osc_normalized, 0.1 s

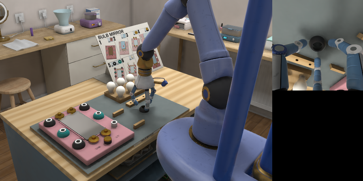R 432 -83 48, -1 0 -100, 4 100 0, 56, tips 0 -36 146, 31 18 147, -31 18 147. Base. Camera -315 753 696, 61 -64 -46, -72 -69 1

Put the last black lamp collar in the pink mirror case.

[0.002, -0.003, -0.056, 0.000, 0.000, 0.000, 0.26, 0.000, 0.013, 0.006, -0.018, -0.012, 0.000, 0.018, -0.005, 0.000, 0.000, 0.000, 0.000]
